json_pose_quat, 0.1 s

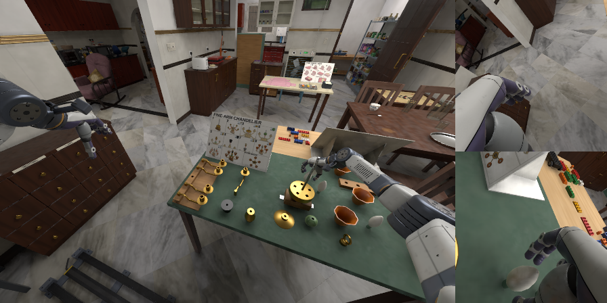R 685 -442 857, 0 0 -100, 88 47 0, 52, tips 15 13 124, 24 80 125, 6 80 125, -10 40 66, -21 39 60. L 541 419 1178, 9 1 -100, -98 -17 -9, 96, tips 15 12 123, 21 -106 124, 4 -106 125, -13 -107 122, -28 -104 102. Base. Head 0 40. Camera 135 0 1476, 77 0 -64, 0 -100 0
{"right": {"position": [0.685, -0.442, 0.857], "rotation": [0.002, -0.516, -0.856, -0.001], "gripper": 0.052, "thumb": [0.015, 0.013, 0.124], "index": [0.024, 0.080, 0.125], "middle": [0.006, 0.080, 0.125], "ring": [-0.010, 0.040, 0.066], "little": [-0.021, 0.039, 0.060]}, "left": {"position": [0.541, 0.419, 1.178], "rotation": [0.034, -0.765, 0.642, -0.032], "gripper": 0.096, "thumb": [0.015, 0.012, 0.123], "index": [0.021, -0.106, 0.124], "middle": [0.004, -0.106, 0.125], "ring": [-0.013, -0.107, 0.122], "little": [-0.028, -0.104, 0.102]}, "base": [0.000, 0.000, 0.000], "head": [-0.002, 0.693]}

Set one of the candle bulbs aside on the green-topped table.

{"right": {"position": [0.685, -0.442, 0.841], "rotation": [0.001, -0.516, -0.856, 0.000]}, "left": {"position": [0.541, 0.419, 1.179]}}
